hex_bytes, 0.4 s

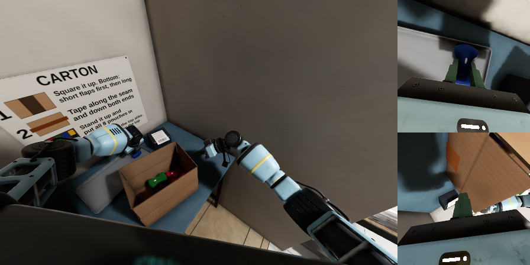R -21 506 413, -83 55 8, -37 -43 -83, 0. L -405 626 535, -38 89 24, 53 0 85, 26. Base. Head 9 41. Camera 650, 0 66 75, 100 0 0

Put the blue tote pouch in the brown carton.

800800800800800800FFB8BE8475F48107EF7ABBD2800800800800800
